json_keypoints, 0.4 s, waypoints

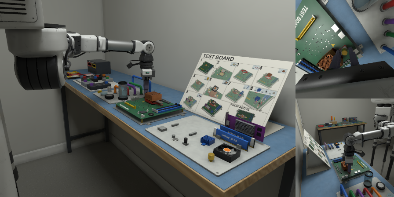R 760 291 62, 0 0 -100, 47 88 -1, 25. Base. Camera 147 -606 353, 55 79 -29, 82 -57 1
{"arm": {"points": [760.4, 291.9, 182.1, 749.5, 271.5, 62.2, 770.6, 311.2, 61.9]}, "base": [0.0, 0.0, 0.000]}

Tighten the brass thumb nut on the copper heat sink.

{"arm": {"points": [760.0, 291.6, 182.3, 768.7, 270.5, 62.4, 751.6, 312.0, 62.2]}, "base": [0.1, 0.5, -0.001]}
